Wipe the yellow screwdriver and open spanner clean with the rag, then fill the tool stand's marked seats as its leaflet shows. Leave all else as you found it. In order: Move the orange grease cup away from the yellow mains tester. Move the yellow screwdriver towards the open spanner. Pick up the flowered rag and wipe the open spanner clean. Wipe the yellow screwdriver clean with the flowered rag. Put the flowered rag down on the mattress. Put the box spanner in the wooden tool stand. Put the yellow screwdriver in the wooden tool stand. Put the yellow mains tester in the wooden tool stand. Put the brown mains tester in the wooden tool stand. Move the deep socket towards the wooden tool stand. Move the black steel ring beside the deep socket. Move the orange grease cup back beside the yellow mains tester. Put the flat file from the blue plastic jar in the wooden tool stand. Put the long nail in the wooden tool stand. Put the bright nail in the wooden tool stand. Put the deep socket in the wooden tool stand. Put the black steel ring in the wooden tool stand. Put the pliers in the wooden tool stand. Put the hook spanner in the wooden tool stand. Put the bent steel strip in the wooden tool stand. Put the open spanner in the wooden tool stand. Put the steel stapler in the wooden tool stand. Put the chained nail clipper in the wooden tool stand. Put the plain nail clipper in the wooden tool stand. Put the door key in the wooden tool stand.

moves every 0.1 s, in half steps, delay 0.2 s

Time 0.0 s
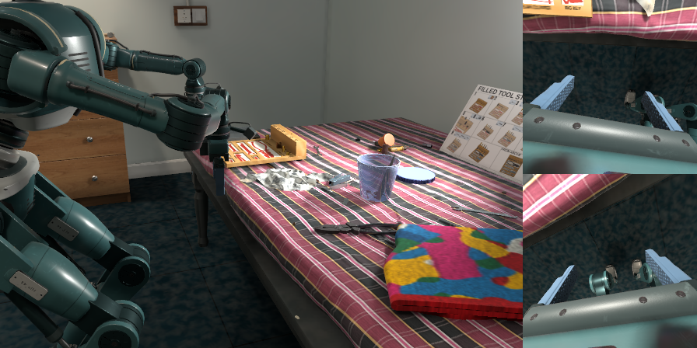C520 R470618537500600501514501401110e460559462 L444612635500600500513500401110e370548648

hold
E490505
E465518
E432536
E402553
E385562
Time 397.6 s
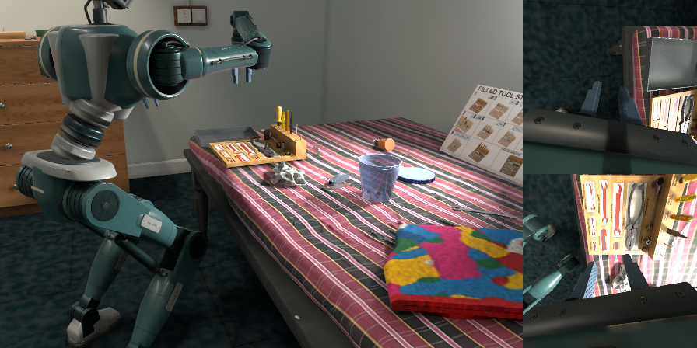C520 R477576687501600500583499557043e493543617 L382608725519594529598479506028e297562686

B459460563
B458460563
B458459563
B459459563
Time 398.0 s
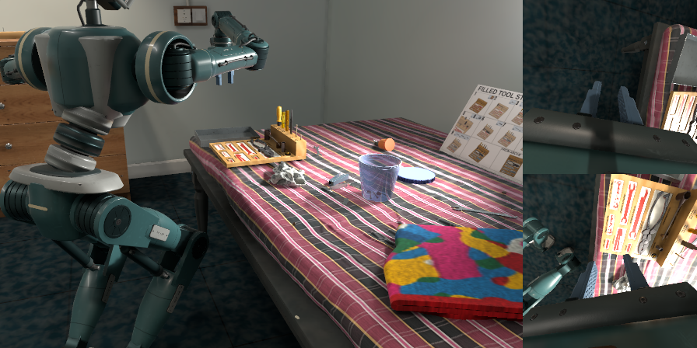C520 R461576678501600500570499571043e490543612 L361608699513594532595479524028e284562644

B460460562
B460462560
B462463558
B464465556
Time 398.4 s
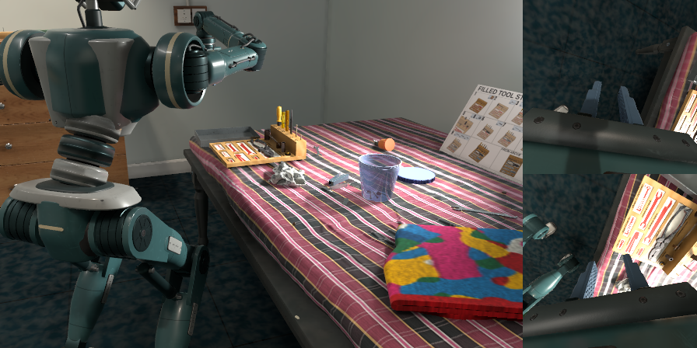C520 R449576669501600500557499582043e489543609 L347608671508594534589479540028e281562610

B466467552
B468470548
B470472544
B473475540
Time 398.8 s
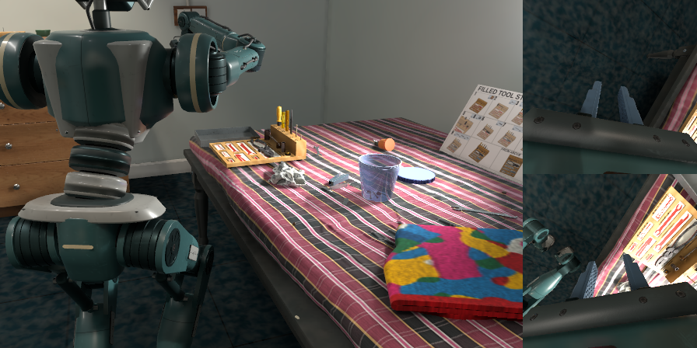C520 R439576657501600500542499591043e488543605 L337608642502594534581479554028e283562570

B477479534
B481482529
B484486523
B488489518
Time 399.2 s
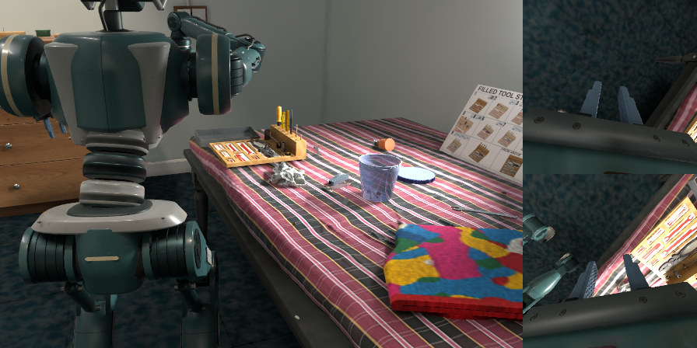C520 R432576646501600501530499595043e488543602 L333608618497594534573479565028e290562537

B492493512
hold
hold
hold
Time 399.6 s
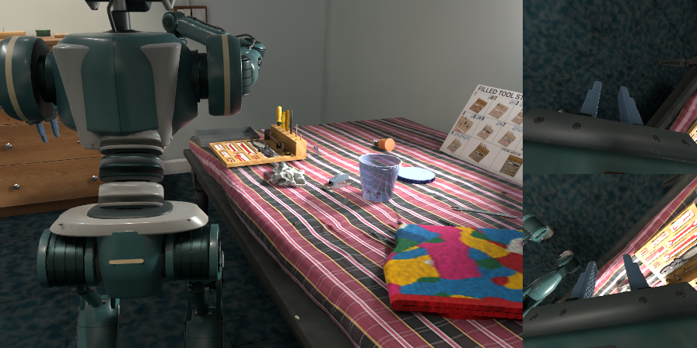C520 R430576642501600501525499597043e488543601 L333608609495594534570479568028e292562529

hold
hold
B500499501
B497495506
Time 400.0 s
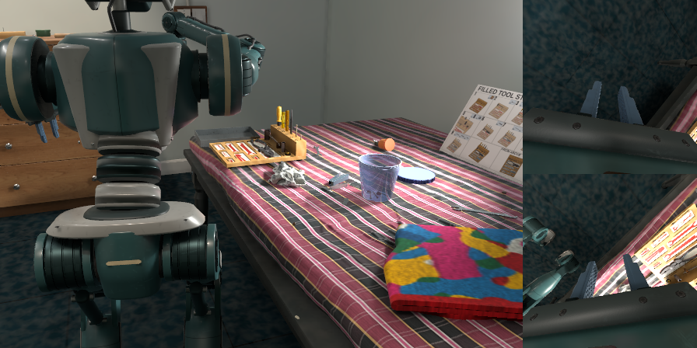C520 R430576643501600501525499597043e488543601 L333608610495594534570479568028e292562529

B495490512
B494489513
hold
hold
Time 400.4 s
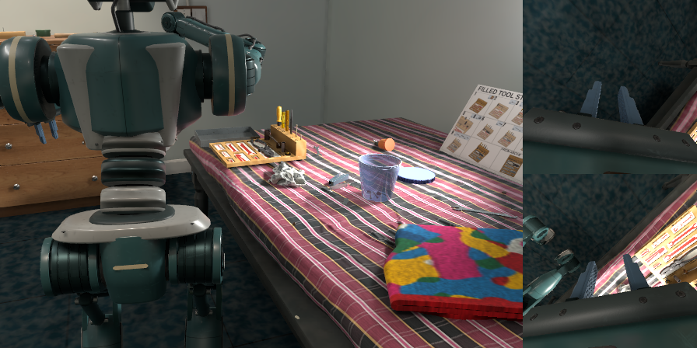C520 R430576641501600501523499597043e489543601 L333608606494594534568479570028e295562524

hold
hold
hold
hold
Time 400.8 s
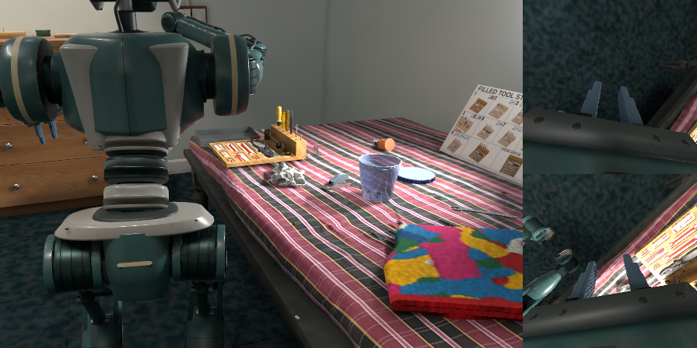C520 R429576641501600501522499597043e489543601 L333608606494594534568479570028e295562524

R500502500 L500502500
R500510500e500510500 L500510500e500510500
R500524500e500524500 L500524500e500524500
R500536500e500536500 L500536500e500536500
R500542500e500542500 L500542500e500540500
R500550500e502546500 L500550500e500544500
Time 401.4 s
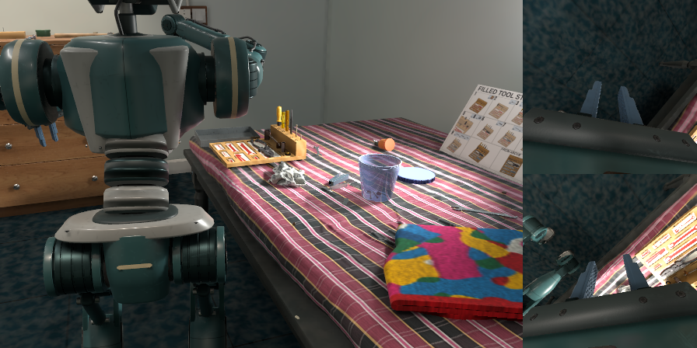C520 R429579641501600501522499597043e489546601 L333611606494594534568479570028e295564524

R500550500e502546500 L500550500e500546500
R500548500e500546500 L500548500e500546500
R500546500e500546500 L500546500e500544500
R500544500e500544500 L500544500e500544500
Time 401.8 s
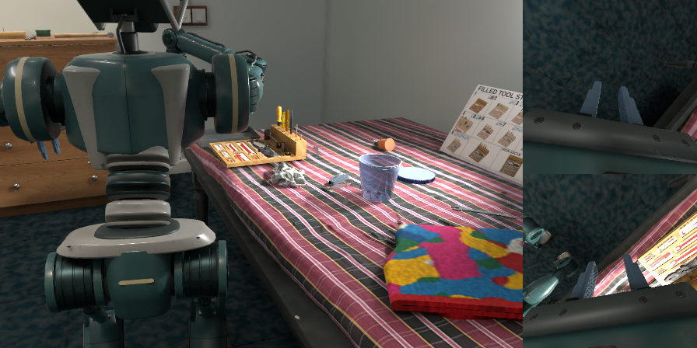C520 R429591641501600501522499597043e489558601 L333623605494594534568479570028e295576524

R500542500e500542500 L500540500e500544500
R500540500e500542500 L500540500e500544500
R500544502e500544500 L500544500e500544500
R500544500e500544500 L500544500e500544500
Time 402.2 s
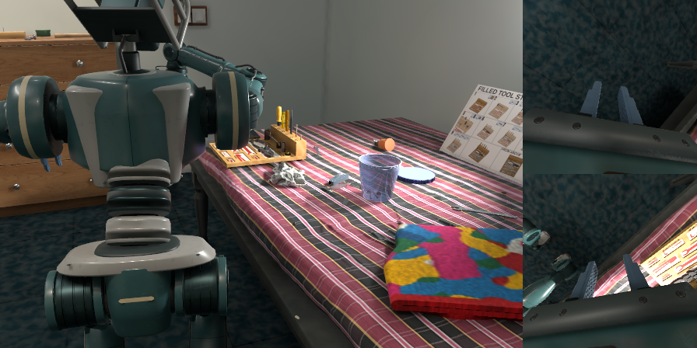C520 R429599641501600501522499597043e489565601 L333631606494594534568479570028e295584524

R500544500e500544500 L500544500e500542500
R500540500e500542500 L500542500e500542500
R500542500e500542500 L500542500e500542500
R500542500e500542500 L500542500e500542500
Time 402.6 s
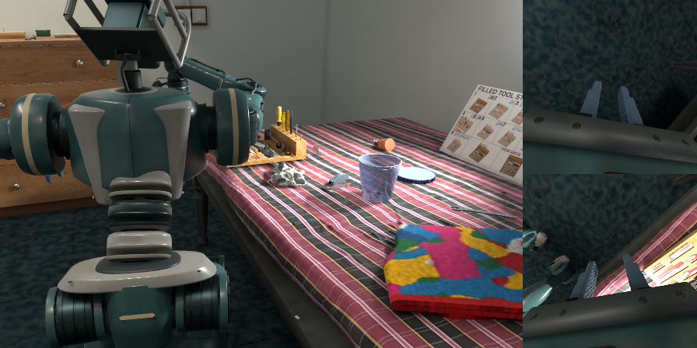C520 R429609641501600501522499597043e489575601 L333641605494594534568479570028e295593524

R500540500e500540500 L500538500e500540500
R500532500e498536500 L500530500e500538500
R500520500e498526500 L500520500e500530502
R500508500 L500510500
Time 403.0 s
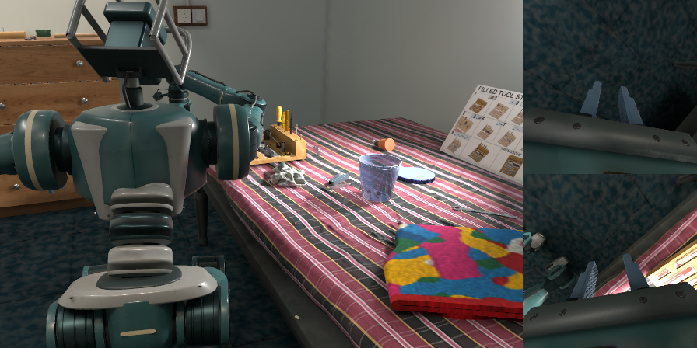C520 R429619641501600501522499597043e489586601 L333651606494594534568479570028e295605524

hold
hold
hold
hold
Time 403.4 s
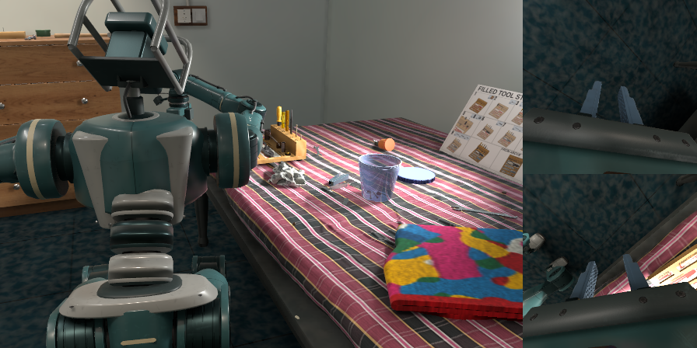C520 R429620641501600501522499597043e489588601 L333652606494594534568479570028e295606524

E498500
E484500
E456500
E422500
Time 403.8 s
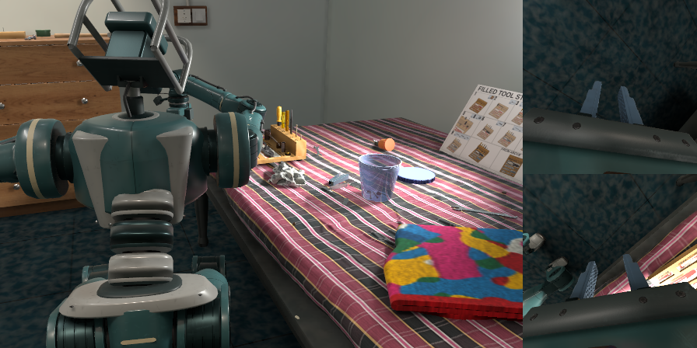C520 R429621641501600501522499597043e489588601 L333653605494594534568479570028e295606524

E394500
E381500
E386500
E409500
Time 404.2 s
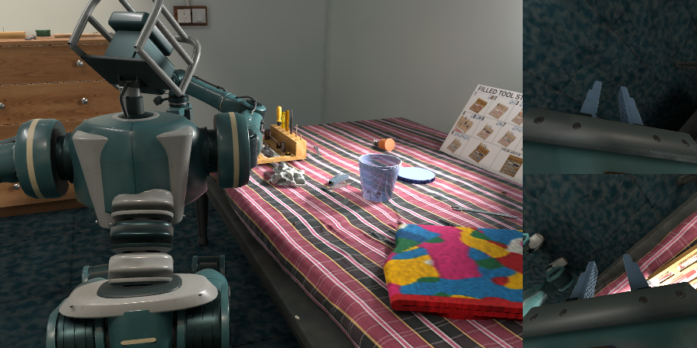C520 R429621641501600501522499597043e489588601 L333653605494594534568479570028e295606524

E444500
hold
hold
hold
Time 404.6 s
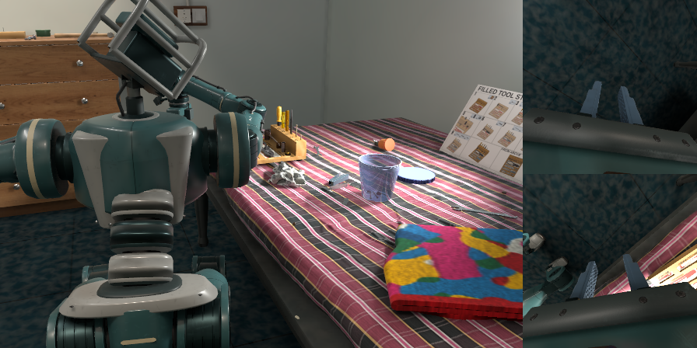C520 R429621641501600501522499597043e489588601 L333653605494594534568479570028e295606524

hold
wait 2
R500486500500500500521e501484498
R500476500e498472499
R500480500e498478499
